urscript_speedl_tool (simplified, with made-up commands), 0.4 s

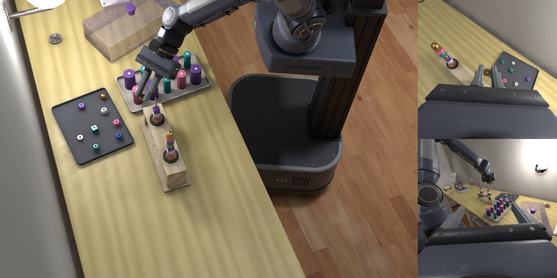R 116 1237 1527, -38 10 -92, -92 6 39, 110. L -136 1329 995, -43 67 -61, -82 -1 57, 17. Base. Camera 1537, 3 84 54, 100 -3 0

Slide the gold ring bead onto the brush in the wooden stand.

right: speedl(in_tool([0.000, 0.000, 0.000, 0.00, 0.00, 0.00]), a=5)
right: rq_move(0)
left: speedl(in_tool([0.013, -0.059, -0.034, 0.01, 0.00, -0.02]), a=5)
left: rq_move(222)
set_base([0.000, 0.000, 0.000])
